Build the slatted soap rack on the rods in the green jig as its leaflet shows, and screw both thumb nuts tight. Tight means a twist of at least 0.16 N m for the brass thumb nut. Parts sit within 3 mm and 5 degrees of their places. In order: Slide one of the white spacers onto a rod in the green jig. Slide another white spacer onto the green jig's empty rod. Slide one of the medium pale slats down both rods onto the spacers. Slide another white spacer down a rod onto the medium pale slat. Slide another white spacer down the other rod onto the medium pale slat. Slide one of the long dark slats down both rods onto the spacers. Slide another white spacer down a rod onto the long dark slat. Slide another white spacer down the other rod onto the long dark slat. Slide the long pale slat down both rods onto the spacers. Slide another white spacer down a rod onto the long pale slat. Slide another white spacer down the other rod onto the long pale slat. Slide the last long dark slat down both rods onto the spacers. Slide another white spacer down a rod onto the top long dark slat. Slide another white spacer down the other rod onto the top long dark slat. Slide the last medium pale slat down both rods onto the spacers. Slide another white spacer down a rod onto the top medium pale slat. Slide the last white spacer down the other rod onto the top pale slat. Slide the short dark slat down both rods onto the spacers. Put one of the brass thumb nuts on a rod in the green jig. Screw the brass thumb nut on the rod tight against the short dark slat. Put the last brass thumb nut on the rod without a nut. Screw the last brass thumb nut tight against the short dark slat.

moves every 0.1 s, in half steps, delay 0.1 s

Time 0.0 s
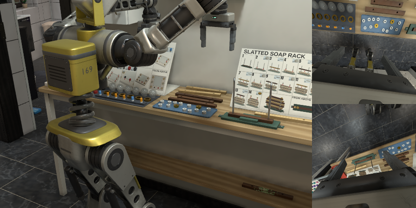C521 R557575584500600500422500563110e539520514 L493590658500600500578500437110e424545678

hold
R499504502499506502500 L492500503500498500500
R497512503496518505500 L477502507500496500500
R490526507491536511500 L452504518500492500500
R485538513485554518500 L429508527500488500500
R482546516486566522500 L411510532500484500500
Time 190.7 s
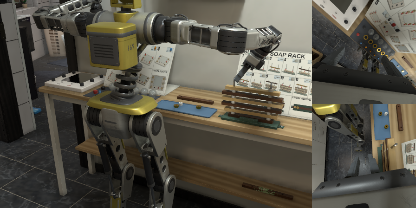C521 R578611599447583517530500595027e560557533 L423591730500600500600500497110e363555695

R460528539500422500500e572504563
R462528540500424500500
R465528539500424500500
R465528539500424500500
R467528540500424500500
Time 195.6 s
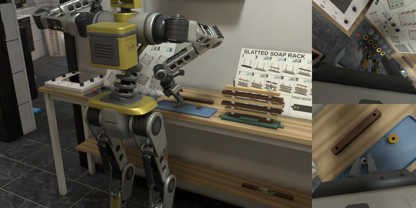C521 R529663674548583527549500413019e562577653 L423591730500600500600500497110e363555695

R502478496500504500500
R508464493500518500500
R516458483500534500500
R525460474500552500500
R531466466500568500500
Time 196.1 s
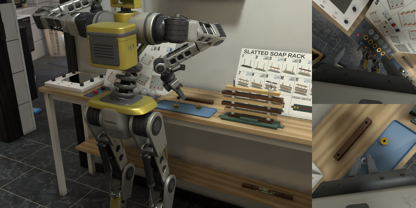C521 R531655671552583518532501405019e565574652 L423591730500600500600500497110e363555695

R533468460498576499500
R533468460498578499500e524488480
R531470461498578499500e524470485
R528470462500578500500e528460482
R526468461500578500500e533468471
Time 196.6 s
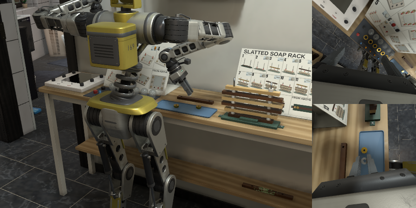C521 R540646660551583478461500408019e572572646 L423591730500600500600500497110e363555695

R525468463498578499500e539482458
R525468465498578499500e541490448
R524468467500578500500e542486440
R524468467500578500500
R521470468500578500500
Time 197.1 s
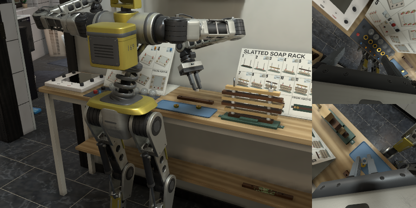C521 R547636649518583448406500467019e585565630 L423591730500600500600500497110e363555695

R520470470498578499500
R519468471498578499500
R520468474500576500500
R522470475500576500500
R522470475499578502500
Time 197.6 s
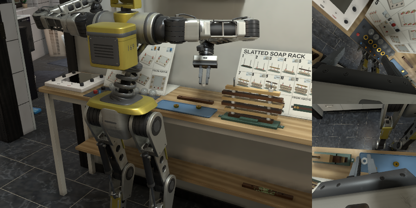C521 R553628642482583448406500533019e592563611 L423591730500600500600500497110e363555695

R522468479499578502500e508480400
R522468479500576500500e498488398
R524468480500576500500e490494395
R527470479500578500500
R528470482500578500500
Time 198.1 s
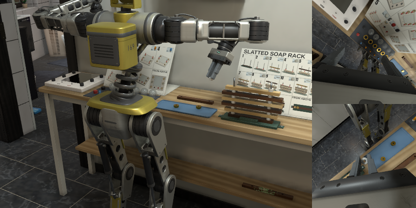C521 R559619636450583475454499589019e593560583 L423591730500600500600500497110e363555695

R529468485499578502500
R529468485499576502500
R532470484500576500500
R534474483500576500500
R538484480500576500500e440504423
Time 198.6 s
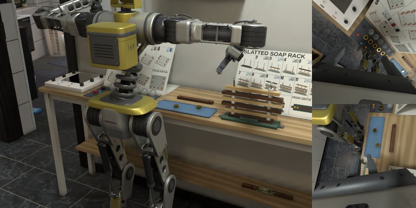C521 R567611632446583515526499596019e582558556 L423591730500600500600500497110e363555695

R540496479500576500500e435508429
R543506478500576500500e435504435
R544512476499574502500e439496446
R544514476498570499500e440496453
R541512477498566499500e447496463
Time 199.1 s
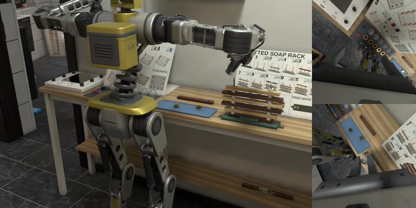C521 R579611625469583547584500555019e565559537 L423591730500600500600500497110e363555695

R530508483500548500500e460496473
R519506487500530500500
R509504495500514500500
R503502499500504500500
hold
